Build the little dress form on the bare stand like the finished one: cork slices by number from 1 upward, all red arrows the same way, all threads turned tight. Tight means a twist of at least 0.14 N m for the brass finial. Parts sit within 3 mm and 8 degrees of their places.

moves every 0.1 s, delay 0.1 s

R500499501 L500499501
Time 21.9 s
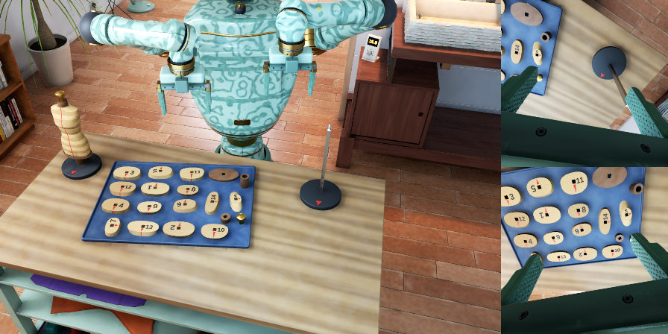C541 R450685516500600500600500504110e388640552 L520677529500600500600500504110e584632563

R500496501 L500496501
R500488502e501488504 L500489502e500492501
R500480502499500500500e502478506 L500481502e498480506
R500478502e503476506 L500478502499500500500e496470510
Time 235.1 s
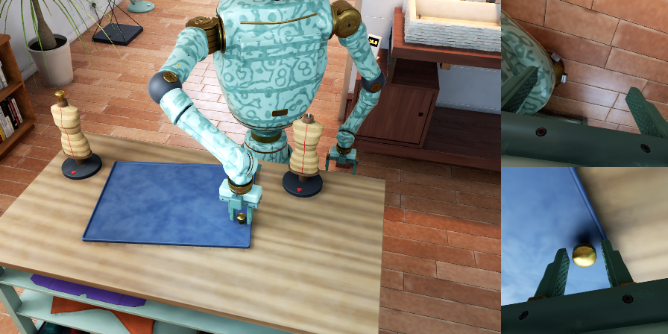C541 R487757482500600500596500471038e436669522 L596858651500600500598500479110e612732644

hold
hold
R500499500500500500494
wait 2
R500488500
R501476501
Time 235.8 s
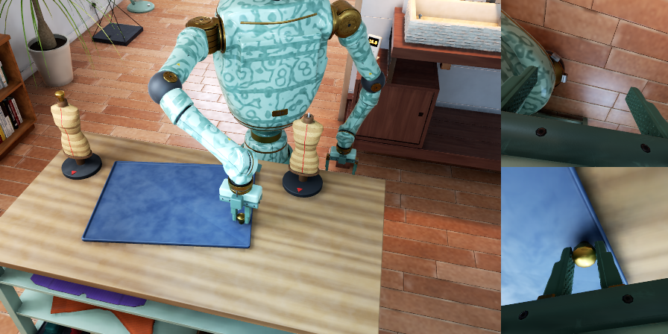C541 R487755482500600500596500471027e436668522 L596858651500600500598500479110e612732644

R505463506
R512453511
R519449516
R524449521
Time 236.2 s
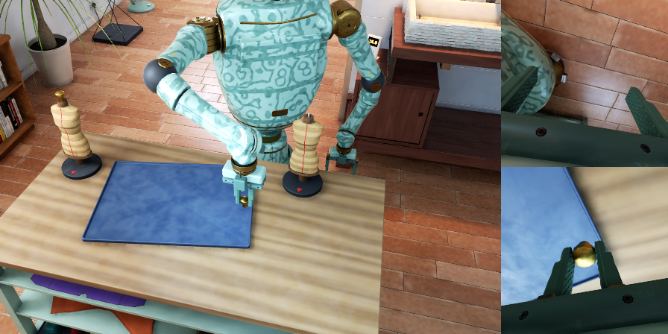C541 R491739485500600499596500471027e434660523 L596858651500600500598500479110e612732644

R526449523
R527448523
R527449523
R528449523
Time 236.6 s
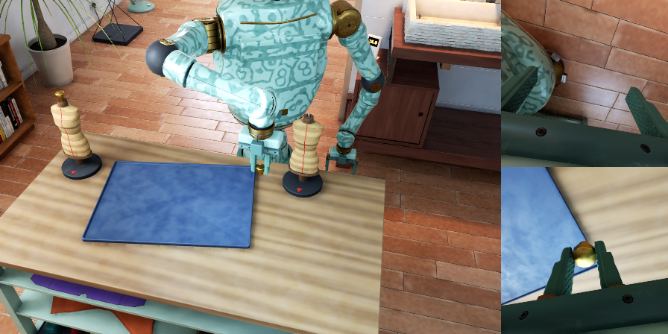C541 R504713496500600499596500471027e439644525 L596858651500600500598500479110e612732644

R527449522
R527450522
R531455526
R535463529
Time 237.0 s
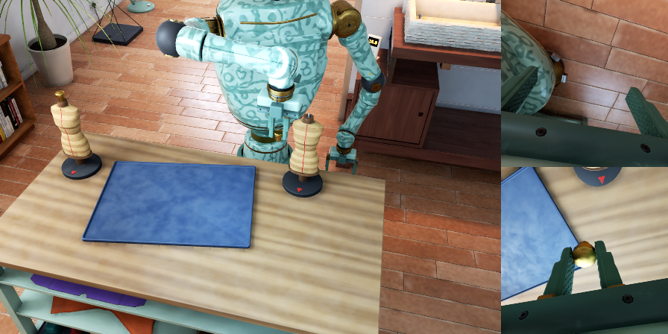C541 R517692506500600500596500471027e448632528 L596858651500600500598500479110e612732644

R537479530500499500500
R537494530
R528503524
R518506515
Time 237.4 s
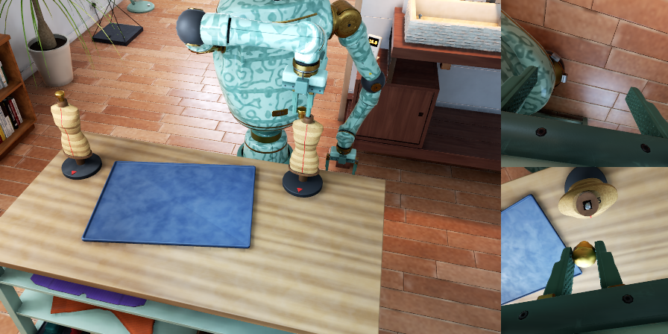C541 R531687518499600500596501472027e458629529 L596858651500600500598500479110e612732644

R509504507
hold
hold
hold
R501500506
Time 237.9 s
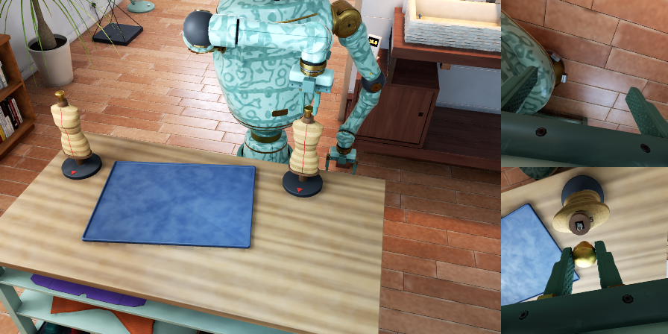C541 R534688520500600500596500472027e463630529 L596858651500600500598500479110e612732644

R502500512
R502499513
R502499511
R501500507
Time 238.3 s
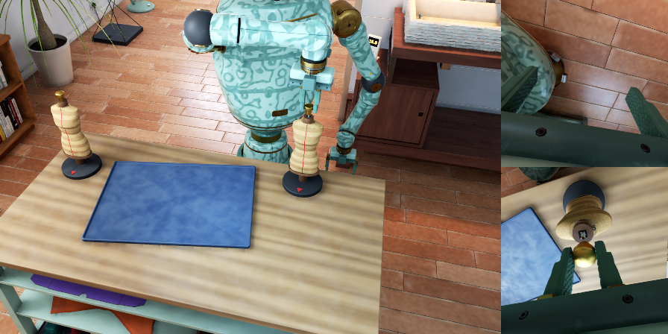C541 R535688525500600500596500472027e463629529 L596858651500600500598500479110e612732644

hold
R500499500
hold
R500500500
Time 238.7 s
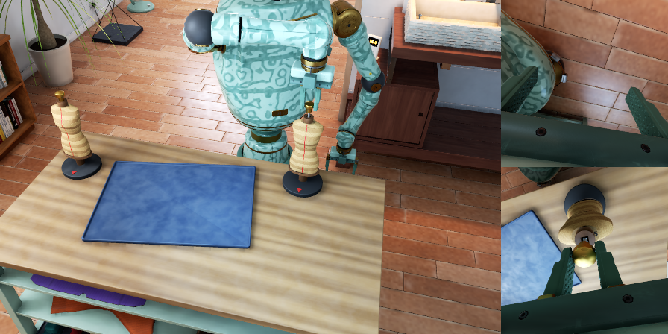C541 R536688526500600500596500472027e463629529 L596858651500600500598500479110e612732644

R500502500
R500504500
R500505500
R500505501
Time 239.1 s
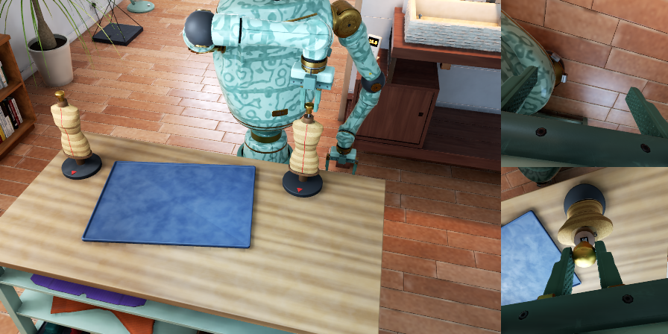C541 R536690526500600500596500472027e464630529 L596858651500600500598500479110e612732644

R499506500
R499505500
R499499500
hold
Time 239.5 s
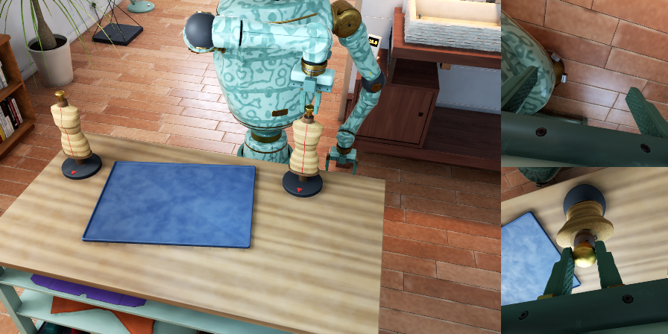C541 R536691526500600500596500472027e464631529 L596858651500600500598500479110e612732644

hold
hold
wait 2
R499499500500523500500
R499499500500546500500
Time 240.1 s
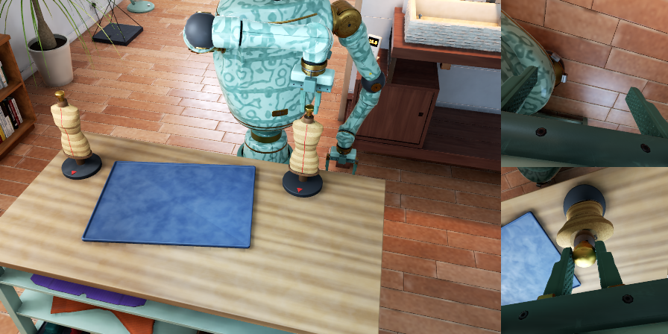C541 R536691526500600500594500467027e464631529 L596858651500600500598500479110e612732644

R499499500500554500500
R499499500500554500500
R499499500500554500500
R499499500500554500500
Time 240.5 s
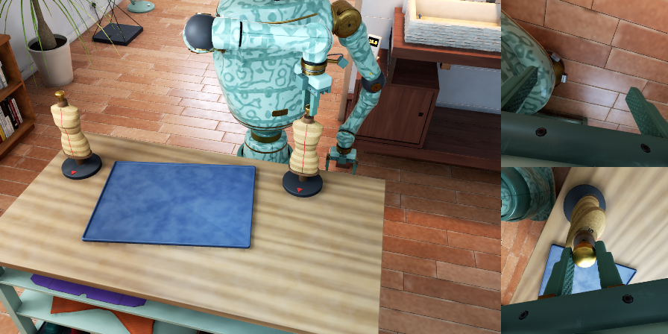C541 R536691526500600500541500409027e463631528 L596858651500600500598500479110e612732644

R499499500500554500500
R499499500500554500500
R499499500500553500500
R499499500500553500500
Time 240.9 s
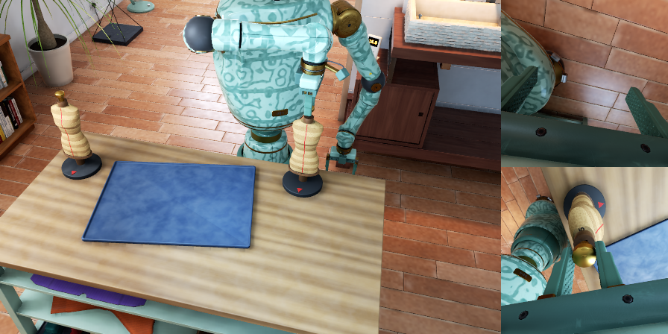C541 R536691526500600500452500413027e463633528 L596858651500600500598500479110e612732644

R499499500500554500500
R499499500500552500500
R499499500500539500500
R499499500500525500500
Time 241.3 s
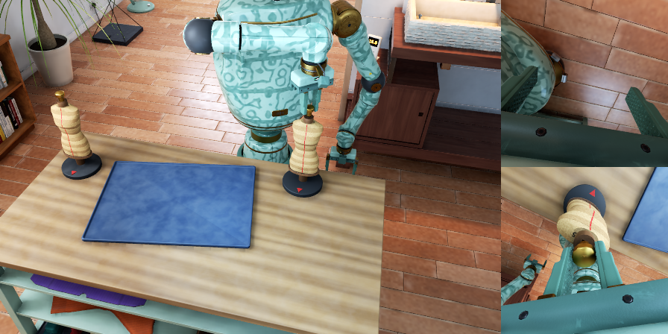C541 R536691526500600500406500467027e463634527 L596858651500600500598500479110e612732644

R499499500500519500500
R499499499500518500500
R499499499500518500500
R499499500499520500500
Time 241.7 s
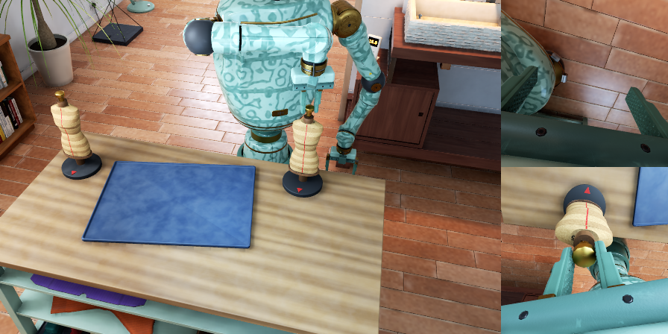C541 R536691526500600500400501495027e463635527 L596858651500600500598500479110e612732644

R499499500499533501500
R500499500500546501500
R499499500500552500500
R499499499500554500500
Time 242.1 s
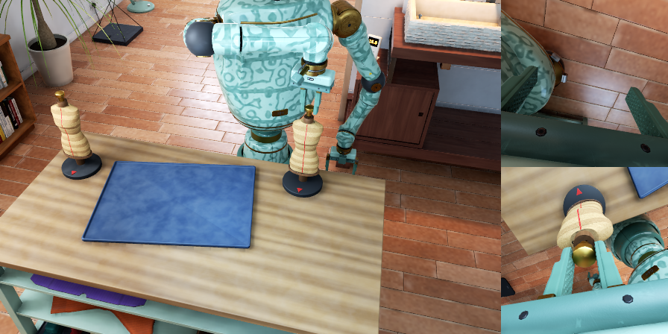C541 R536691526500600500417500556027e463636526 L596858651500600500598500479110e612732644

R499499499500554500500
R499499500500554500500
R499498500500554500500
R499498500500550500500
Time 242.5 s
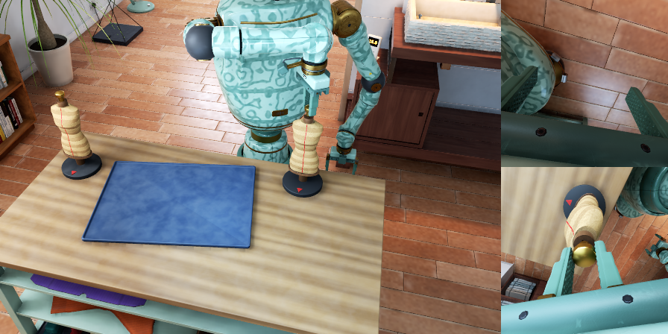C541 R536691526500600500485500599027e463638525 L596858651500600500598500479110e612732644

R499497500500531500500
hold
hold
hold
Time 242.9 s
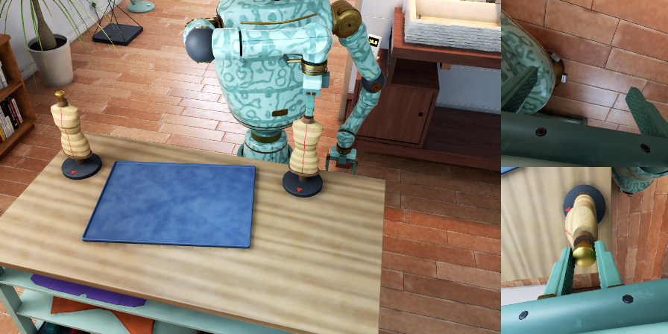C541 R536691526500600500513500599027e463639525 L596858651500600500598500479110e612732644

R499499501500500500500
hold
R499499500
hold
R499499500500500500500
hold
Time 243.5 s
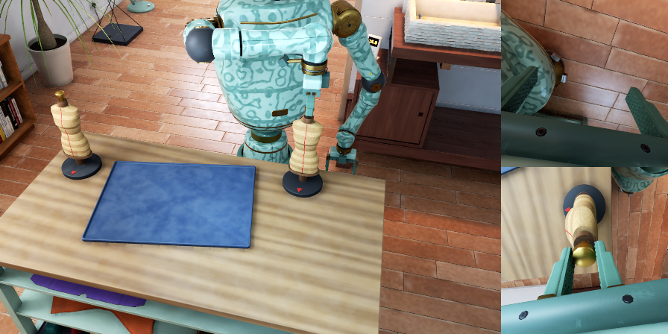C541 R536691526500600500513500599027e463639525 L596858651500600500598500479110e612732644

hold
hold
R499500500500499500510
R499500500500499500508
hold
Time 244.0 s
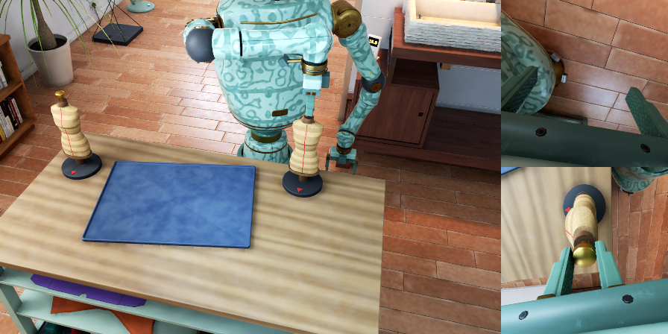C541 R536691526500600500514500599037e463639525 L596858651500600500598500479110e612732644

R500499501
R500499501500494500500
R500498501500473500500
R500498500500452500500
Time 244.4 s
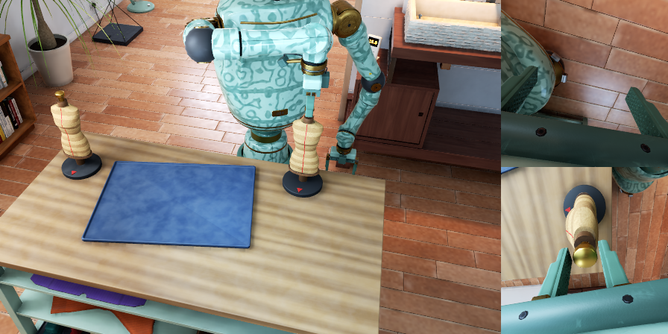C541 R536691526500600500510500600035e463638525 L596858651500600500598500479110e612732644

R500498500500443500500
R500499501500442500500
R500499501500443500500
R499500500499443500500
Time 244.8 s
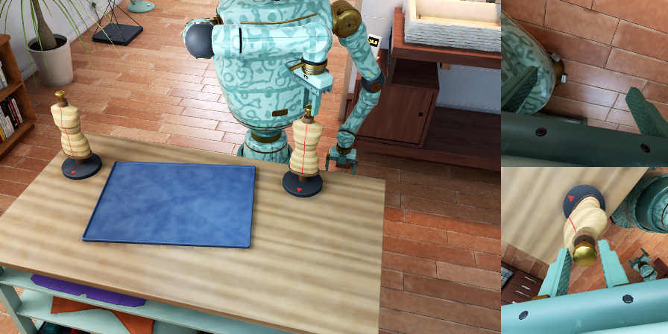C541 R536691526500600500435500576035e463636526 L596858651500600500598500479110e612732644

R499500500500442500500
R500499500500442500500
R500499500500442500500
R500500501500442500500
